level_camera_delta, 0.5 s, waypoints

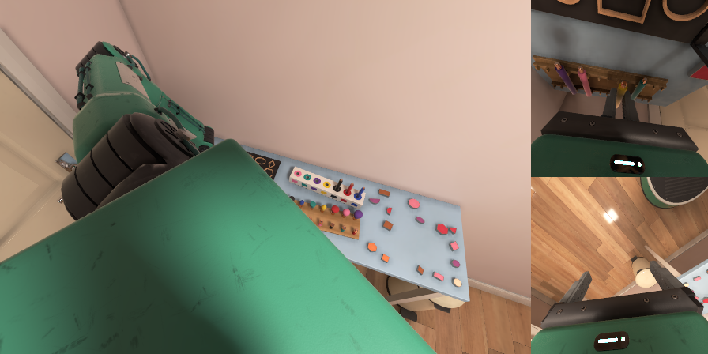R 624 608 -293, 0 100 0, -62 0 79, 110. L -335 812 622, -52 83 19, -34 0 -94, 12. Base. Head 52 57. Camera 864, 0 84 54, 100 0 0

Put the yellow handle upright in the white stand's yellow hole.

R500500500500500500500 L691468458484502463488 B500500500
